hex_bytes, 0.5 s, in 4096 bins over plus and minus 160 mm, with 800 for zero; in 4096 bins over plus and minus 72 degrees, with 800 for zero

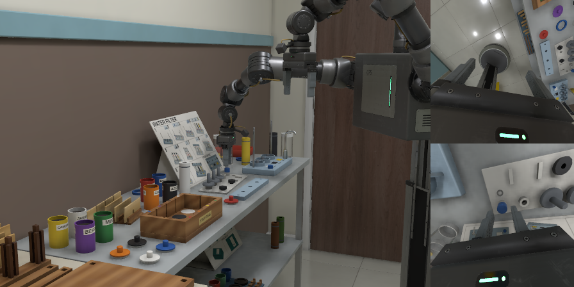R 51 462 2200, 0 100 0, -28 0 -96, 37. L 257 120 1624, 0 100 0, -47 0 88, 110. Base. Camera 528, 0 17 99, 100 0 0

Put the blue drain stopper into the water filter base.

801800923800800800A8C800800800800800800000800800800
